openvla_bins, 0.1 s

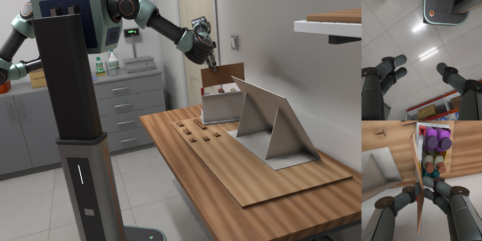R 172 -268 1740, 33 85 40, -18 -36 92, 0, tips 0 -7 145, 12 8 146, -12 8 146. L -615 -100 1812, 10 94 34, -29 35 -89, 49, tips 0 34 146, 12 -33 147, -12 -33 147. Base. Camera 667, -10 -94 -34

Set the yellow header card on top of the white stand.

128 130 129 128 128 128 0 128 128 128 128 128 128 128 128 128 128 128 128 128 128 128 100 128 128 128 128 128 128 128 128 128 128 128 128
